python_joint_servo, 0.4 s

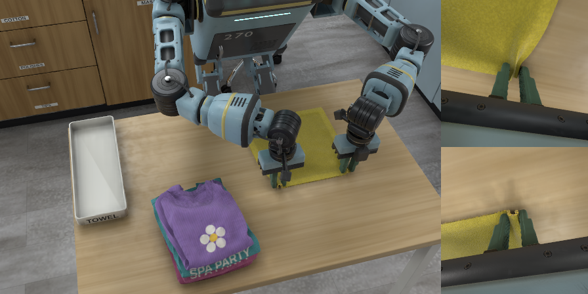R joints 113 15 -82 72 80 -90 -124, 600 -65 795, 1 3 -100, 1 -100 -3, 17. L joints 117 26 -88 79 -94 87 -127, 596 138 795, 0 -3 -100, 0 100 -3, 17. Torso joints 316. Base. Camera 1327 -414 1828, -64 16 -75, 24 97 1
right.servo_j([1.976, 0.266, -1.435, 1.263, 1.397, -1.576, -2.167])
right.gripper.move(0.017)
left.servo_j([2.038, 0.457, -1.541, 1.386, -1.645, 1.513, -2.211])
left.gripper.move(0.017)
torso.move(0.316)
base.move(0.000, 0.000, 0.000)

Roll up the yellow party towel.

right.servo_j([1.978, 0.237, -1.444, 1.235, 1.393, -1.587, -2.164])
right.gripper.move(0.005)
left.servo_j([2.040, 0.430, -1.550, 1.370, -1.654, 1.522, -2.198])
left.gripper.move(0.006)
